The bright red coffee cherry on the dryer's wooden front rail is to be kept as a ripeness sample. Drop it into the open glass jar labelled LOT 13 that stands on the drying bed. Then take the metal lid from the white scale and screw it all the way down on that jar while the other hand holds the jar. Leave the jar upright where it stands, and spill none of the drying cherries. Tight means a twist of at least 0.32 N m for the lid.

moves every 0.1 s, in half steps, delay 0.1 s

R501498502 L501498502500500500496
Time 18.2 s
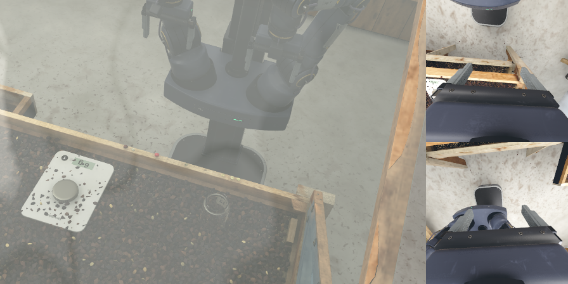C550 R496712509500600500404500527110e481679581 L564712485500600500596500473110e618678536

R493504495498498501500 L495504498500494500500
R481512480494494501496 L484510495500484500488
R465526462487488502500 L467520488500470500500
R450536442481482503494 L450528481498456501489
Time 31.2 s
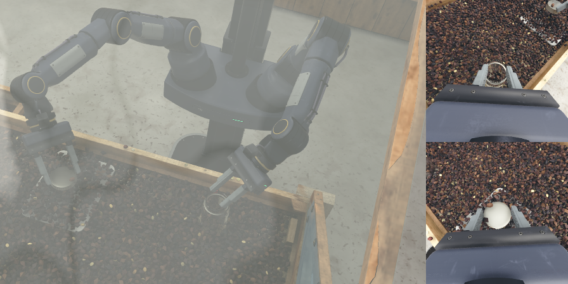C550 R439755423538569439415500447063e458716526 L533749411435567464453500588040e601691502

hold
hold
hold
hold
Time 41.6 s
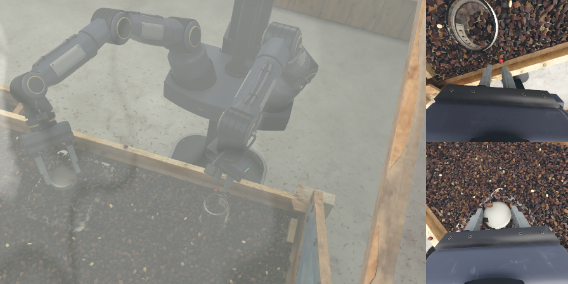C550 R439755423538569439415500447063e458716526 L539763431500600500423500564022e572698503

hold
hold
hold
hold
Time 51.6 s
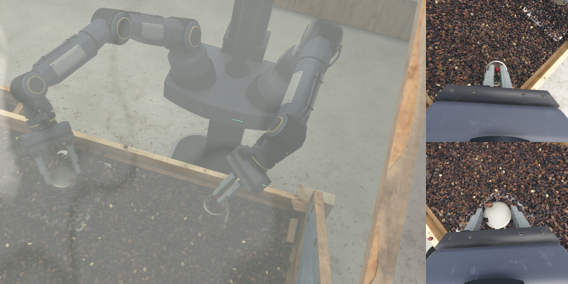C550 R439755423538569439415500447063e458716526 L534749410441574468453500588012e597692501

hold
hold
hold
hold
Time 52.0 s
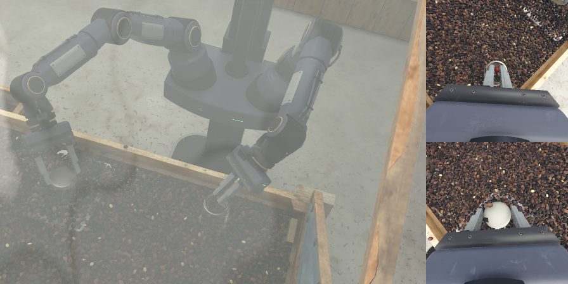C550 R439755423538569439415500447063e458716526 L534749410441574468453500588012e597692501

hold
hold
hold
hold
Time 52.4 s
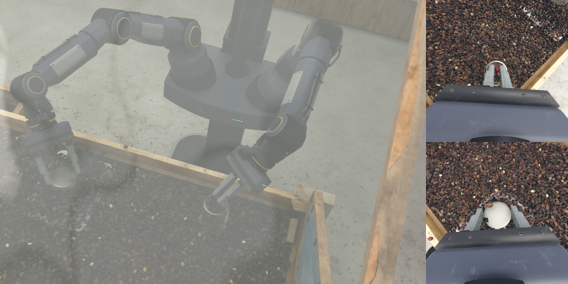C550 R439755423538569439415500447063e458716526 L534749410441574468453500588012e597692501

hold
hold
hold
hold
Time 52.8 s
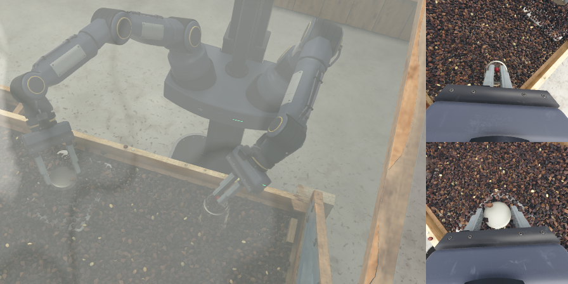C550 R439755423538569439415500447063e458716526 L534749410441574468453500588012e597692501

hold
L499508503
L498516501
L497518499
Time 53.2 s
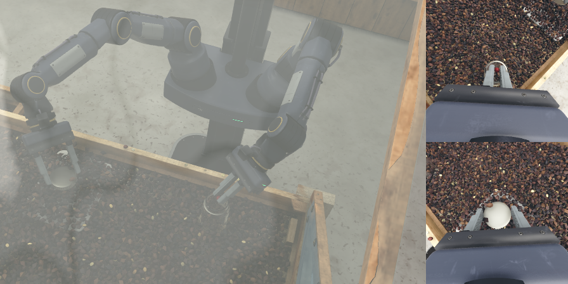C550 R439755423538569439415500447063e458716526 L534749410441574468453500588012e596692501

L498516501
hold
L503502501500500500510
L503498501500500500508
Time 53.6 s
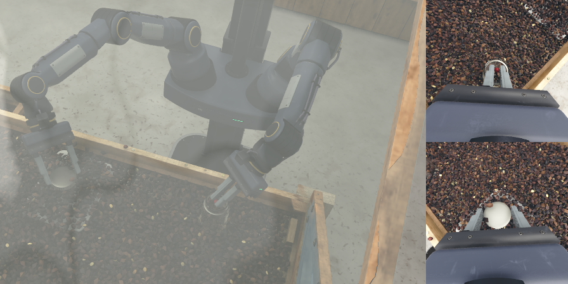C550 R439755423538569439415500447063e458716526 L533753410441574468453500588012e596693500

hold
hold
L504496503498500501500
L504488503496500506500
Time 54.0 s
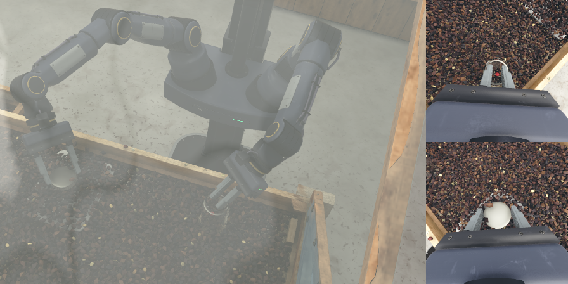C550 R439755423538569439415500447063e458716526 L533753410441574468453500588020e596693500

L505480504495500512500
L505478504493500513500
L504482503494500510500
L503488501496500506500
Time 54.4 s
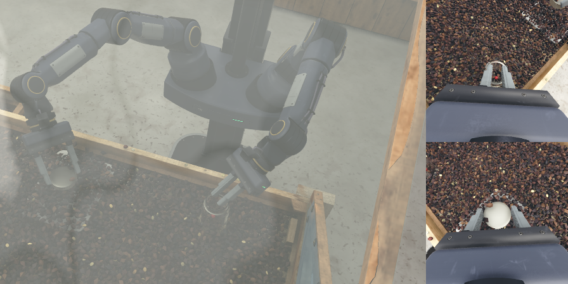C550 R439755423538569439415500447063e458716526 L533750410437569466453500588020e600691502

hold
hold
hold
hold
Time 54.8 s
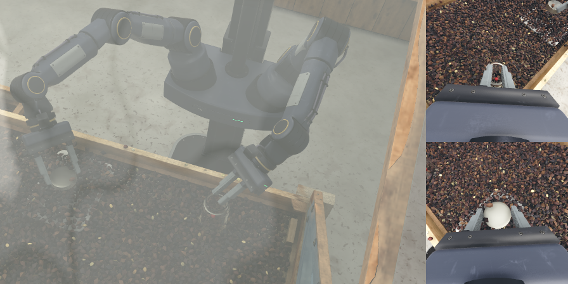C550 R439755423538569439415500447063e458716526 L534749410435567465453500588020e601691502

hold
hold
hold
hold
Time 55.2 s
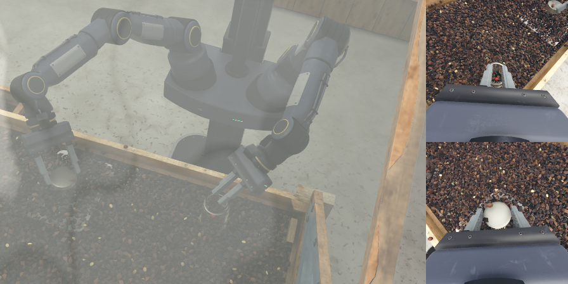C550 R439755423538569439415500447063e458716526 L534749410435567465453500588020e601691502

hold
hold
hold
hold
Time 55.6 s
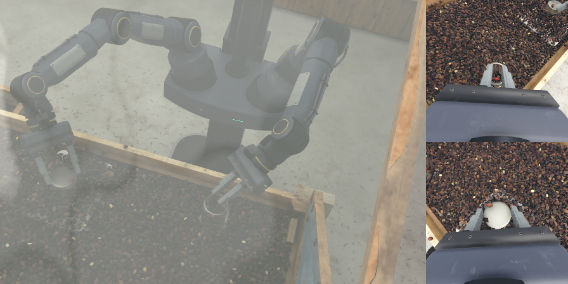C550 R439755423538569439415500447063e458716526 L534749410435567465453500588020e601691502

hold
hold
hold
hold
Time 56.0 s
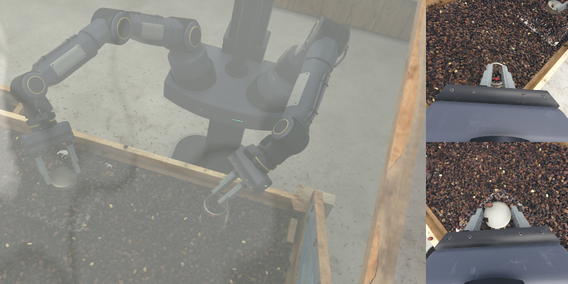C550 R439755423538569439415500447063e458716526 L534749410435567465453500588020e601691502

hold
hold
hold
hold
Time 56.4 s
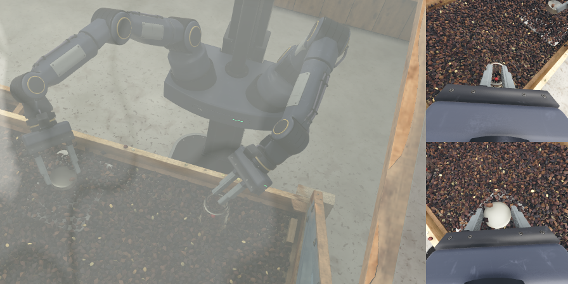C550 R439755423538569439415500447063e458716526 L534749410435567465453500588020e601691502

hold
hold
hold
hold
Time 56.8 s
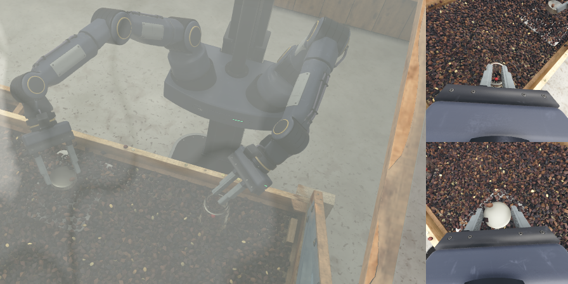C550 R439755423538569439415500447063e458716526 L534749410435567465453500588020e601691502

hold
hold
hold
hold
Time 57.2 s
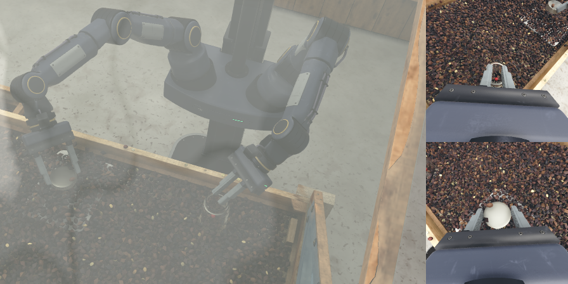C550 R439755423538569439415500447063e458716526 L534749410435567465453500588020e601691502

hold
hold
hold
hold
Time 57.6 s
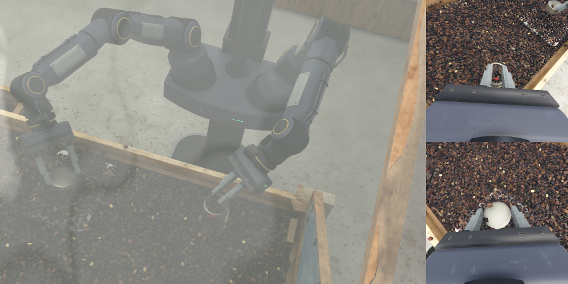C550 R439755423538569439415500447063e458716526 L534749410435567465453500588020e601691502

hold
hold
hold
hold
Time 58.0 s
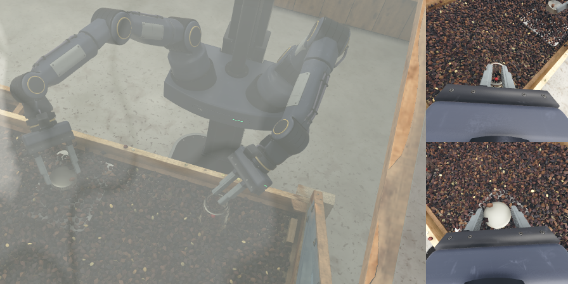C550 R439755423538569439415500447063e458716526 L534749410435567465453500588020e601691502

hold
hold
hold
hold
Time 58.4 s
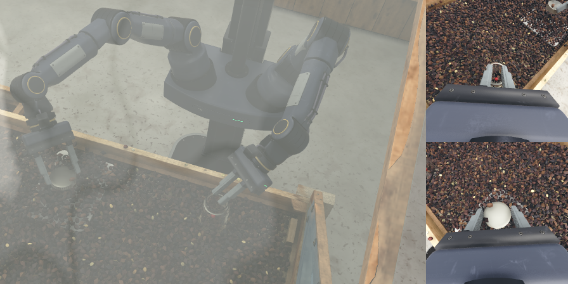C550 R439755423538569439415500447063e458716526 L534749410435567465453500588020e601691502

hold
hold
hold
hold
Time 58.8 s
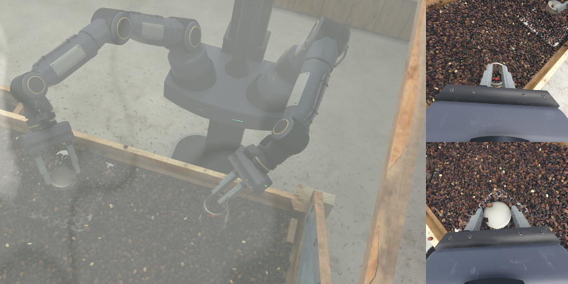C550 R439755423538569439415500447063e458716526 L534749410435567465453500588020e601691502

hold
hold
hold
hold
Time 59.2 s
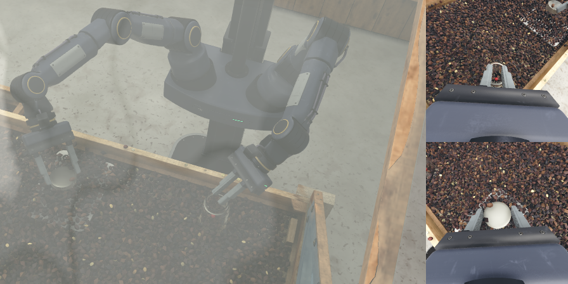C550 R439755423538569439415500447063e458716526 L534749410435567465453500588020e601691502

hold
hold
hold
hold
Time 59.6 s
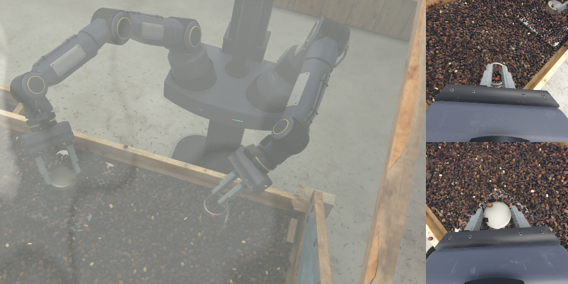C550 R439755423538569439415500447063e458716526 L534749410435567465453500588020e601691502

hold
hold
hold
hold
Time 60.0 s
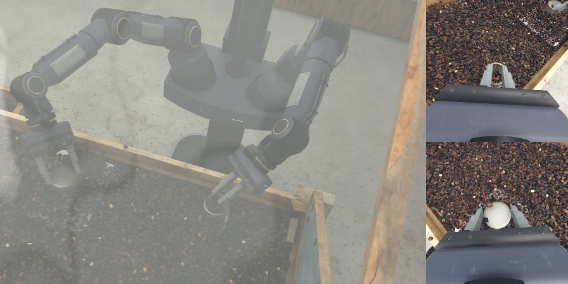C550 R439755423538569439415500447063e458716526 L534749410435567465453500588020e601691502

hold
hold
hold
hold
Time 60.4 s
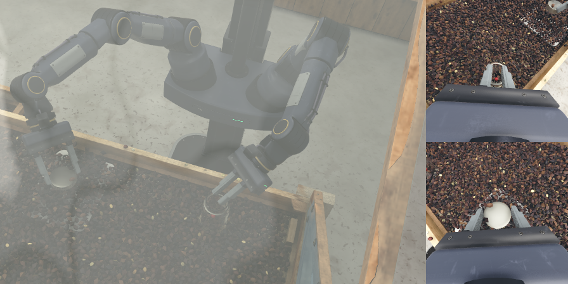C550 R439755423538569439415500447063e458716526 L534749410435567465453500588020e601691502

hold
hold
hold
hold
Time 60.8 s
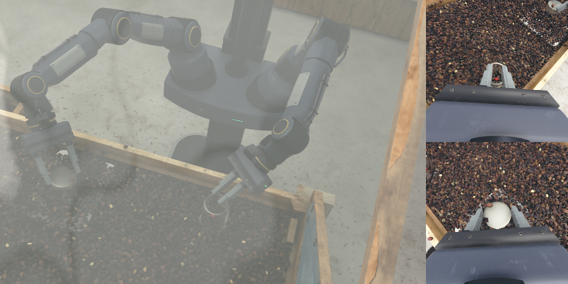C550 R439755423538569439415500447063e458716526 L534749410435567465453500588020e601691502

hold
R514500511513498507500 L502498504497500504540
R531502522526498516500 L501498502496500509540
R554504535540500527500 L503498501493500513540
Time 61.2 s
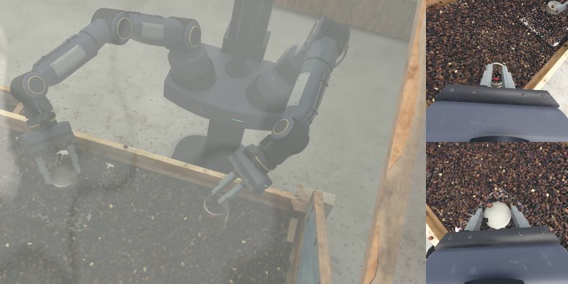C550 R440756423537572441415500447063e459715525 L533749410434566465453500588020e601691502

R568504546553500534500 L503498501492500515540
R573502550559500537500 L501496502491500518540
R570502550558500538500 L500496500489500519540
R564498533540500527500 L498496501489500519538
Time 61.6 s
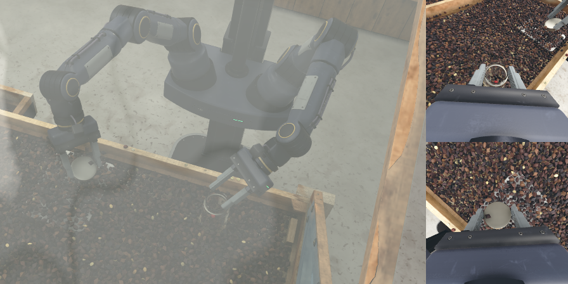C550 R452757432519594471416500446063e473709520 L533748410427557461453500588058e607691501

R558496513521500514500 L498498501490500516500
R556496496505496502500 L496508502492500515500
R566492484493492495500 L496520502494500514500
R587482472481484485500 L498532501493500513500
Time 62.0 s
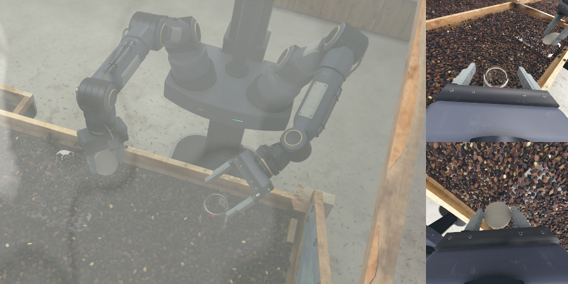C550 R465756435507599490416500446063e484709515 L533749410421544457453500588096e614694499

R609472462473476478500 L498538501491500513500
R621470456469474475500 L496542500491500513500
R628468455468474473500e518490504 L497542499493500513500
R628466457469472471500e515500495 L498534501494502510500
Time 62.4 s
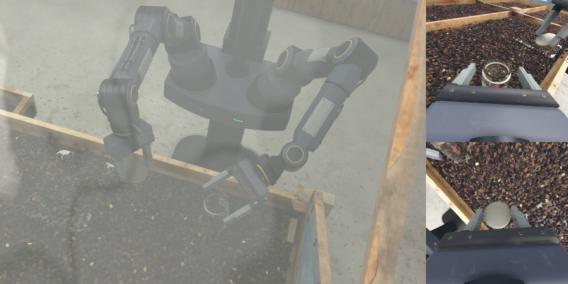C550 R487752426522594475425500434063e487704518 L532757409417534455452500588096e621701493

R623468460473472469500e511512486 L498524501496500509461
R618476462478474471500 L497512504
R612488465483476475500
R604498470485478479500
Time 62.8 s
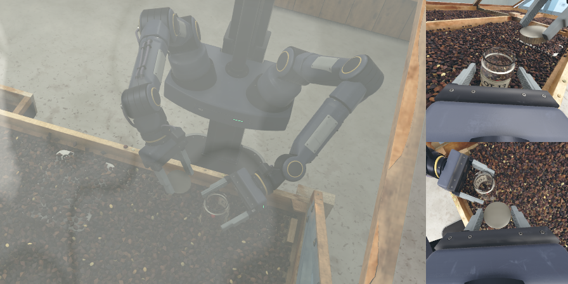C550 R514745417547581465440500420063e490706516 L532763409415528454452499588088e626708488

R594504472488480481500
R567506482492484488500
R546504488495490491500
R523500497497494495500 L499498503
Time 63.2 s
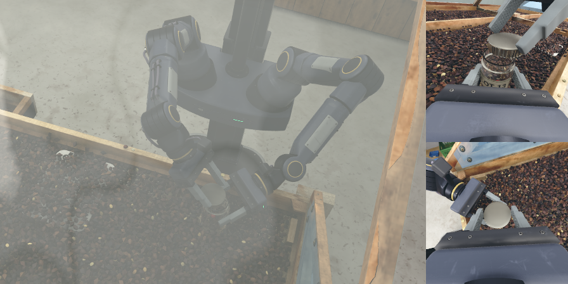C550 R533746410562571467453500412063e495715508 L532763409415528454452499588068e626708488

hold
hold
R497498504
hold
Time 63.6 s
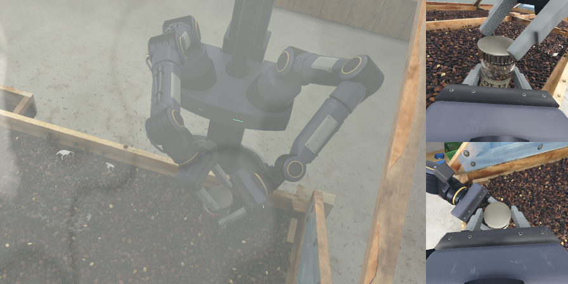C550 R536746409565569468455500411063e497717506 L532763409415528454452500588068e626708488

hold
hold
hold
L497498504
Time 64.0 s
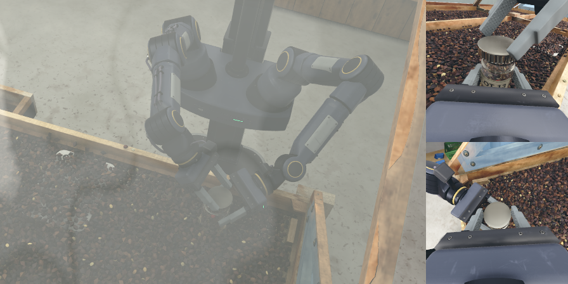C550 R536746409565569468455500411063e497717506 L532763409415528454452499588068e626708488

R498498505
L497498504
hold
R497500504
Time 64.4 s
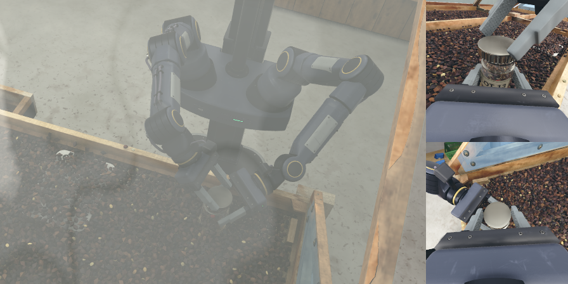C550 R536746410564569468455500411063e497717506 L532763409415528454452500588068e626708488

hold
hold
hold
hold
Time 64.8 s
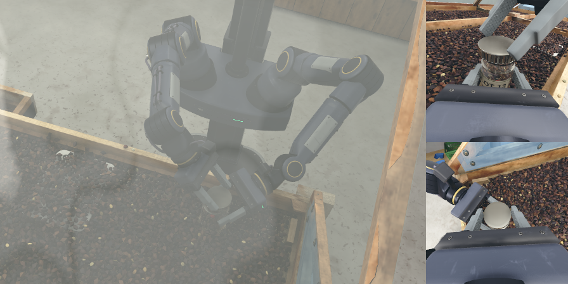C550 R536746409564569468455500411063e496717506 L531763409415528454452500588068e626708488

R500498504
hold
hold
hold
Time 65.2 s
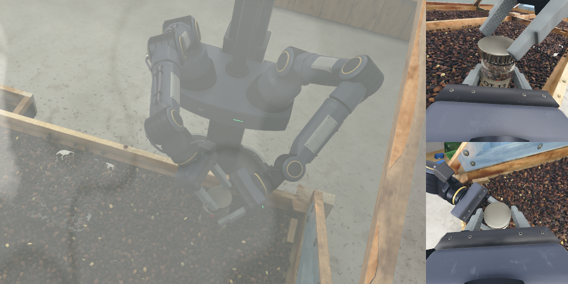C550 R536746410564569468455500411063e496717506 L532763409415528454452500588068e626708488

hold
hold
hold
hold
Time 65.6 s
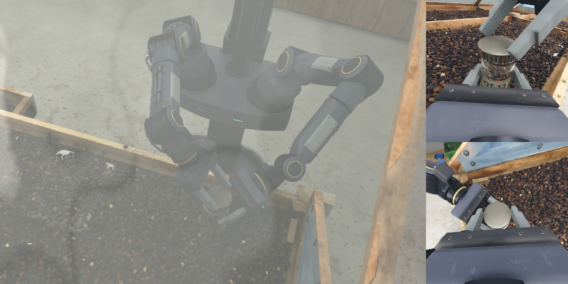C550 R536746410564569468455500411063e496717506 L532763409415528454452500588068e626708488

hold
hold
hold
hold
